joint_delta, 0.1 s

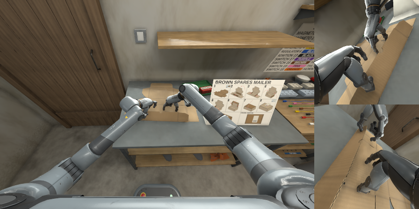R joints 41 27 -33 72 73 -68 -53, 630 -97 818, 2 2 -100, 21 98 2, 51, tips 17 0 124, 28 93 126, 6 44 72, -13 41 64. L joints 19 27 -36 105 25 -54 13, 584 49 856, 16 -12 -98, -80 57 -20, 36, tips 18 -10 112, 27 -81 113, 6 -44 75, -13 -40 67. Torso joints 669. Base. Head 0 48. Camera 124 1 1423, 67 0 -74, 0 -100 0

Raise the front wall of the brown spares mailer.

R500491496471506507478497t500502501i500498500m500500498r500500498 L525487496443513527484497t498497499i500501501m500500499r500500501 T499 B500500500
